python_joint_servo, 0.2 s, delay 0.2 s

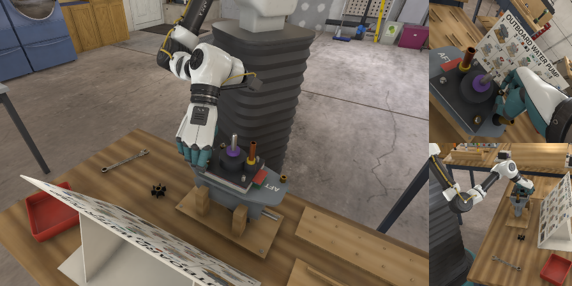R joints -1 36 108 9 -79 48, 428 -450 192, 0 0 -100, 78 -62 0, 8, tips 18 30 106, 18 62 108, 7 44 73, -10 40 64, -21 40 58. Torso joints 450. Base. Camera 797 -609 562, -71 35 -61, 44 90 1
arm.servo_j([-0.012, 0.625, 1.882, 0.163, -1.379, 0.846])
arm.gripper.move(0.008)
arm.move_thumb(0.018, 0.030, 0.106)
arm.move_index(0.018, 0.062, 0.108)
arm.move_middle(0.007, 0.044, 0.073)
arm.move_ring(-0.010, 0.040, 0.064)
arm.move_little(-0.021, 0.040, 0.058)
torso.move(0.450)
base.move(0.000, 0.000, 0.000)

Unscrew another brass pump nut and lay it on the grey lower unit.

arm.servo_j([0.130, 0.428, 1.777, -0.155, -1.614, 1.090])
arm.gripper.move(0.001)
arm.move_thumb(0.018, 0.035, 0.106)
arm.move_index(0.019, 0.057, 0.108)
arm.move_middle(0.006, 0.044, 0.075)
arm.move_ring(-0.010, 0.040, 0.066)
arm.move_little(-0.021, 0.040, 0.060)
